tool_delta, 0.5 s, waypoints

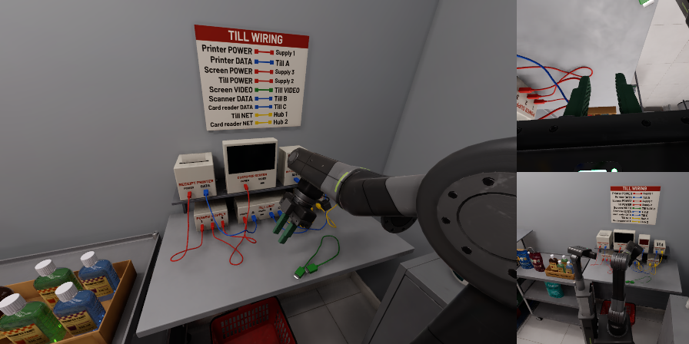R 66 388 401, -48 86 -16, 33 1 -94, 31. Base. Head 60 24. Camera 1426, 0 41 91, 100 0 0

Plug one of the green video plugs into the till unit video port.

R591559513471501452500 B500500500 E499500
